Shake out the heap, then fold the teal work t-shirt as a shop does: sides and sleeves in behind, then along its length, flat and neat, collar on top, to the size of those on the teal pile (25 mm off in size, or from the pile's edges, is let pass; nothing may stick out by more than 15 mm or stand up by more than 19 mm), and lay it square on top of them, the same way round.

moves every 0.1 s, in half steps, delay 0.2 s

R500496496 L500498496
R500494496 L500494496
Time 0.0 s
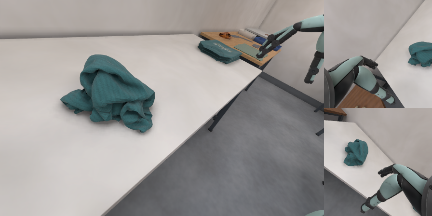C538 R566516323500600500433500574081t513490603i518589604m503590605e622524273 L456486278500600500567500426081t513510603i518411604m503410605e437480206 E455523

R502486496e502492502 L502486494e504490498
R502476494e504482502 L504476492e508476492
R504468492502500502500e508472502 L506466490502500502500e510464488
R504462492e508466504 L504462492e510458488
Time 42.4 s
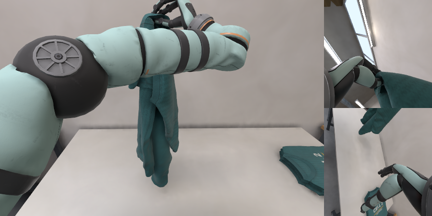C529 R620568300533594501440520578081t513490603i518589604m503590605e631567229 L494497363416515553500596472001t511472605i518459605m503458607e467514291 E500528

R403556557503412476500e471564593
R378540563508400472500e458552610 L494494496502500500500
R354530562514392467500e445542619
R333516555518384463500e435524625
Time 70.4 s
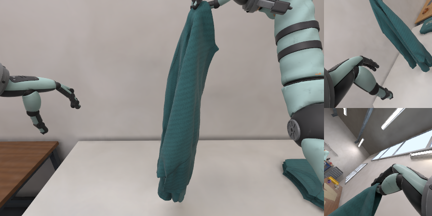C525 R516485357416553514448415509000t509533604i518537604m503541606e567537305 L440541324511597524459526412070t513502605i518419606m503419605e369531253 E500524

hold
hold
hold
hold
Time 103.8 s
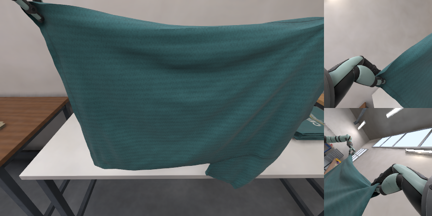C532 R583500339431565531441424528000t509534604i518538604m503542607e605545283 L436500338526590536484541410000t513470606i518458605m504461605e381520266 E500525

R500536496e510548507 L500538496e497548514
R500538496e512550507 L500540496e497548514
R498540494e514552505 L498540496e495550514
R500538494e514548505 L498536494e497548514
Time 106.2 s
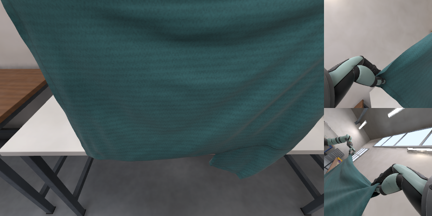C538 R583491323431565532441424527000t509534604i518538604m503542607e612541270 L436491322526589537484542410000t513470606i518458605m504461605e380517257 E500525

hold
hold
hold
hold
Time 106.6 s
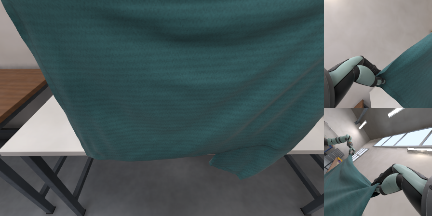C538 R583491323431565532441424527000t509534604i518538604m503542607e612541270 L436491322526589537484542410000t513470606i518458605m504461605e380517257 E500525

hold
hold
hold
R498516496 L500518496
R498540498 L500540498
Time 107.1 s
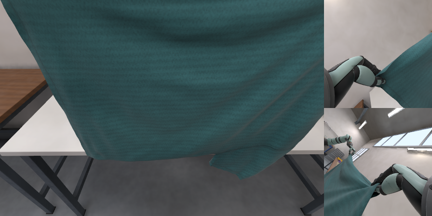C538 R583491323431565532441424527000t509534604i518538604m503542607e612541270 L436491322526589537484542410000t513470606i518458605m504461605e380517257 E500525

R500564500 L498562500
R500580500 L498580500
R500586500 L498586502
R500586502500498500500 L498584504
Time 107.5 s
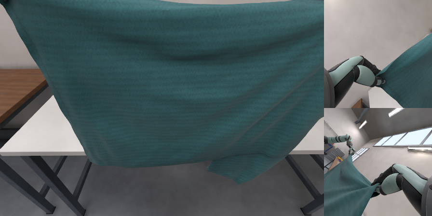C538 R583502323431565532441424527000t509534604i518538604m503542607e614550269 L436502322526589537484542411000t513470606i518458605m504461605e376521254 E500525

R500584502 L498584504
R500584504 L498584506
R498582508498502498500e486564491 L497582510496502500500
R497580510498504496500 L497582514492502500500
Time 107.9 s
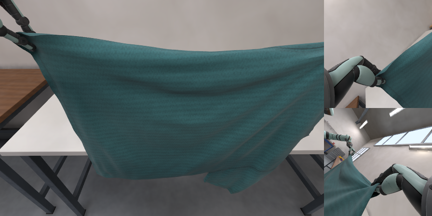C538 R583524325431564532441423527000t509534604i518538604m503542607e615571264 L436524324526589537484542411000t513470606i518458605m504461605e369528244 E500525

R497580518498504494500 L497580520490502501500
R496578528496506494500 L498578528486504503500
R496576536496506494500 L498576538486502503500
R498574540496506494500 L498574542486502503500
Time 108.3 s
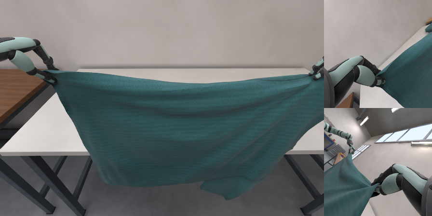C538 R583543329434567534440426530000t509534604i518538604m503542607e612583262 L436543329525592529482534408000t513470606i518458605m504461605e368532246 E500525

R498558534496506494500 L496558536488502501500
R497538522498506494500 L497540524492502502500
R497518510 L497518510
R500502500
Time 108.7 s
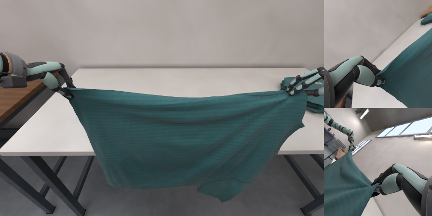C538 R583557337438570535439429535000t509534604i518538604m503542607e608588262 L436557337524595520480525405000t513470606i518458605m504461605e370538253 E500525

L500496496
hold
hold
hold
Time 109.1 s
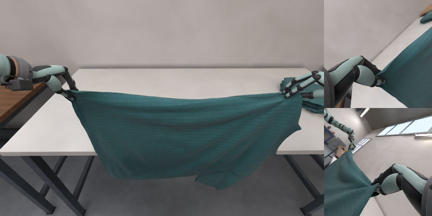C538 R583558338438571535439429535000t509534604i518538604m503542607e608588263 L436558337523595520479525405000t513470606i518458605m504461605e370539254 E500525

R500496500 L498496500
R500496502 L498496502
hold
hold
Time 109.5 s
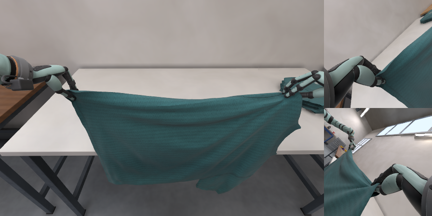C538 R583558338438571535439429535000t509534604i518538604m503542607e608588263 L436558337523595520479525405000t513470606i518458605m504461605e370539254 E500525

hold
hold
B502500500
B509500500
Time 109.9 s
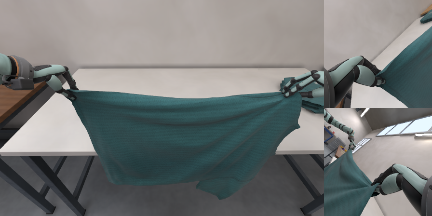C538 R583558338438571535439429535000t509534604i518538604m503542607e608588263 L436558338523595520479525405000t513470606i518458605m504461605e370539254 E500525

B519500500
B529500499
B539500499
B547500499
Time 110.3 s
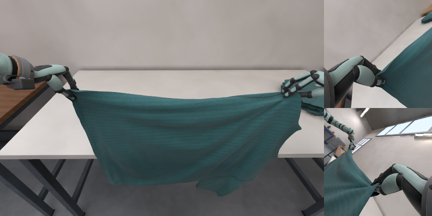C537 R583558339439570535439429535000t509534604i518538604m503542607e608588264 L436557339523595521479526406000t513470606i518458605m504461605e371539255 E500525

B553500499
B557500499
B558500499
B558500499
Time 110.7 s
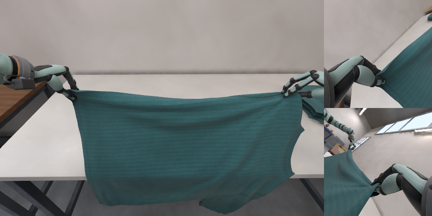C538 R583558339438571535439429535000t509534604i518538604m503542607e608588260 L436558338523595520479525405000t513470606i518458605m504461605e371539252 E500525

B557500499
B553500499
B547500499
B539500499
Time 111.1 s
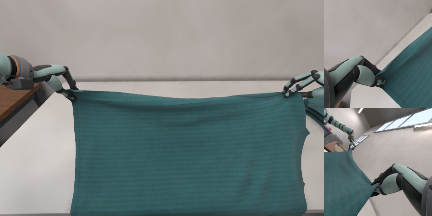C538 R583558338438571535439429535000t509534604i518538604m503542607e608588262 L436558338523595520479525405000t513470606i518458605m504461605e370539253 E500525

B530500500
B520500500
B509500500
hold
